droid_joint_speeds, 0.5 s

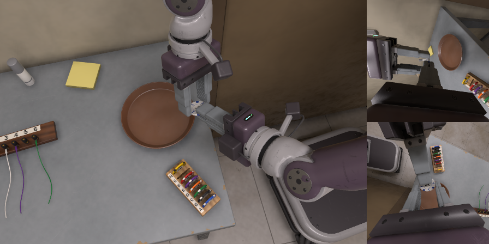R joints 5 45 25 68 27 43 41, 558 -162 179, 7 31 -95, 91 37 19, 38. L joints -19 39 82 21 114 45 -63, 546 -134 178, 41 -83 -37, 1 41 -91, 2. Torso joints 814. Camera 651 114 727, -10 -40 -91, -95 32 -4

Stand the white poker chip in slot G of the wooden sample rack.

[0.00, 0.00, -0.01, -0.01, 0.00, 0.01, 0.01, 0.44, 0.00, 0.00, 0.00, 0.00, 0.00, 0.00, 0.00, 1.00, 0.000]
